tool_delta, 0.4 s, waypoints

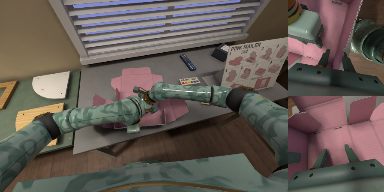R -59 545 279, -65 76 -6, -9 0 100, 55. L -44 494 176, -1 99 15, 9 15 -98, 39. Base. Head -6 56. Camera 563, 0 83 56, 100 0 0

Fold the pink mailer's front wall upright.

R493499507500498500501 L500494528483500500471 B500500500
